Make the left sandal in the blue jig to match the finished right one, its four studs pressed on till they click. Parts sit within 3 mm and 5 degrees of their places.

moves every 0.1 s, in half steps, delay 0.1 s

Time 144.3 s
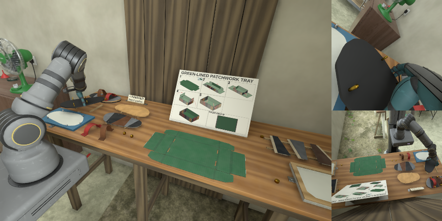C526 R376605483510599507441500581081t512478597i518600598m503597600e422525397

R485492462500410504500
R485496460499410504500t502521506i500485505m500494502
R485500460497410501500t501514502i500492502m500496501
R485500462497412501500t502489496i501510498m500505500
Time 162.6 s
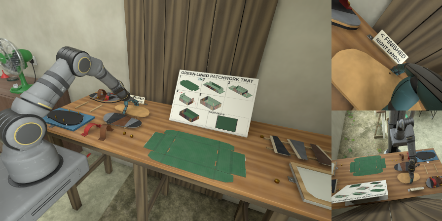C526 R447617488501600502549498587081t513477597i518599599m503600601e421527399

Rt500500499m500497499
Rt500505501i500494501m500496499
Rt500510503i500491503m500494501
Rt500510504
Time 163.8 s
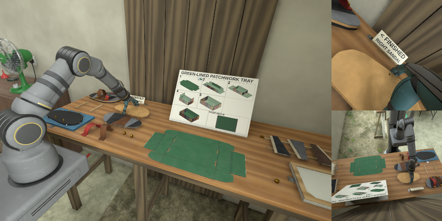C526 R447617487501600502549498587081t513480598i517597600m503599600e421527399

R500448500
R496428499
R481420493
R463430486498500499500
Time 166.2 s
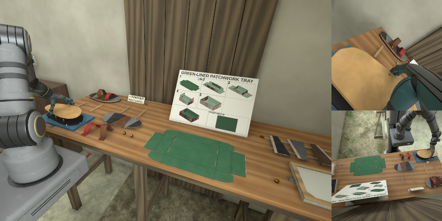C526 R359605458507600499550497587081t513480598i518596600m503598601e384511386

hold
hold
hold
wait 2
R502500501
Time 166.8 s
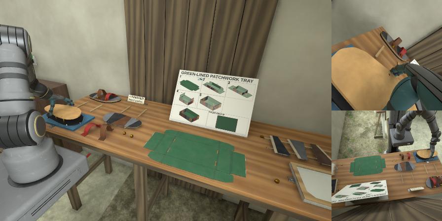C526 R358606458507600499549497587081t513480598i518596600m503598601e384511386

R502506501499498497500
R502510501
R504514501497496497500
R504514501
R504514501
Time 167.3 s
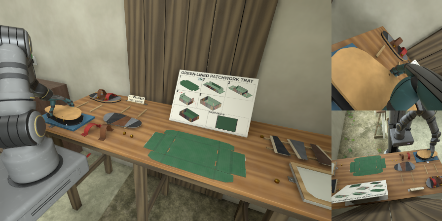C526 R359608458508600498548498588081t513480598i518596600m503598601e384512388

R502514501
R503514499
R503514499
R503514499
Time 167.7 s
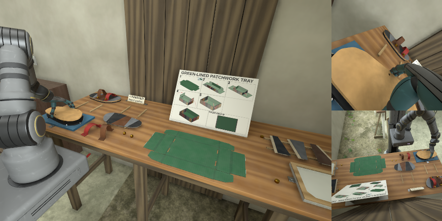C526 R359610458509600498548498588081t513480598i518596600m503598601e383513389

R502514501
R502516501
R502516501
R501514498
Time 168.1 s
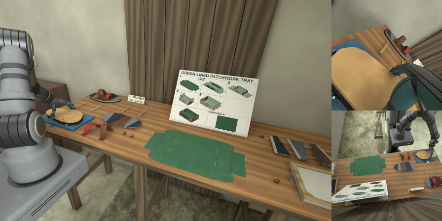C526 R359612458509600498548498588081t513480598i518596600m503598601e383514390

hold
hold
R502500501
hold
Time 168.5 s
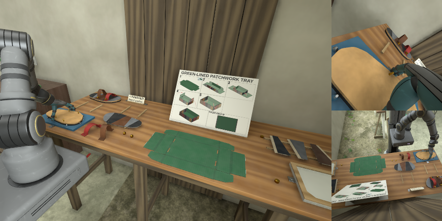C526 R359614458509600498548498588081t513480598i518596600m503598601e382514391

Rt498512504i500492503
hold
Rt500508503i500495502m500495501
Rt500501501i500499501m500499501
R502498501t500499500i500501500m500501500
R502496501t498498499i500501499m500501499
R502494501t499498498i500501498m500501498
R503486499t500497497i500502498m500502497
R504474500500498500500t500494495i500507495m500508493
R511454498500492500500t500493494i500509494m500508493
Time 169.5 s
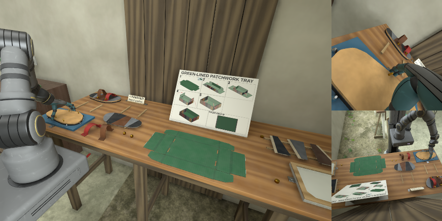C526 R359613458509600498548498588081t513476596i518600598m503601599e382514390

R520442499497482501500t500496496i500507495m500506495
R535442498494466500500t500498498
R551454496489450500500
R566472495487434501500
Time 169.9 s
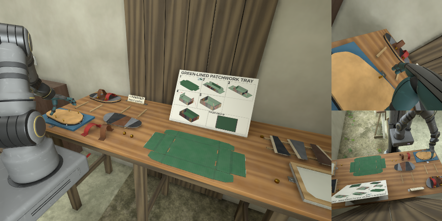C526 R363604458509600497535500594081t513471591i518608592m503608593e388509383

R576486492483424504500
R580494492485420507500
R581498495488422508500
R579498496492424510500
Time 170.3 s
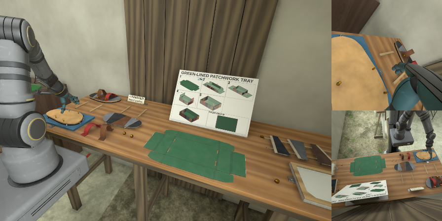C526 R374603456508599491495510599081t513471591i518608592m503609593e396505377

R575498499496426511500
R575498499498428512500
R580496498499424515500e660546497
R585492496500418517500e674570492
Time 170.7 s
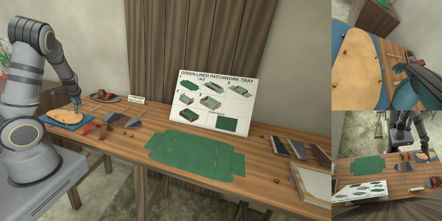C526 R385604456507599490457512589081t513471591i518608592m503609593e415508377

R592490494501412520500
R594492495504410519500
R596494494504410519500
R595498493502410516500
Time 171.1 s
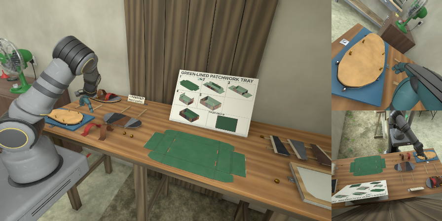C526 R397602455502600492424506565081t513471591i518608592m503609593e435518376

R593500491503410514500
R592502490504408512500
R590502489505408510500
R589502491503410508500
